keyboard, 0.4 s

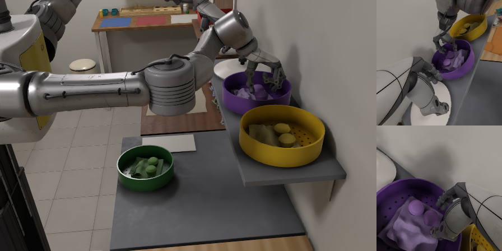R 218 515 1023, 0 100 0, 99 0 17, 52, tips 13 17 134, 26 85 135, 7 84 135, -11 43 72. L 81 444 1205, 0 100 0, -86 0 51, 57, tips 13 -14 134, 26 -87 135, 7 -88 135, -11 -43 71. Base. Camera 919, -1 54 84, 100 3 0

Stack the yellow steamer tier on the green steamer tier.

R> a2 r47 s39 q9 x1 thumb 0 2 0 index 0 -1 0 middle 0 -1 0
